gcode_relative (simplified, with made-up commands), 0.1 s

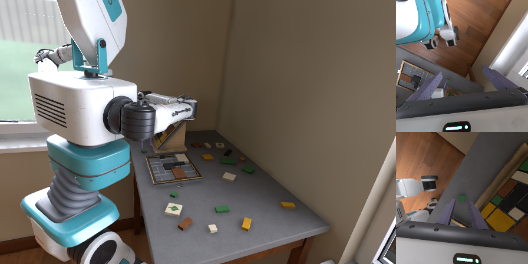R 414 103 53, 0 -1 -100, 98 -19 0, 42. L 260 240 272, 0 0 -100, 0 100 0, 128. Base. Camera -354 -678 548, 81 48 -35, 54 -84 9

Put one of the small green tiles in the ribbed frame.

T1 G91 G1 X0.0 Y1.9 Z-2.8 A0.1 B0.0 C0.4 S42.1
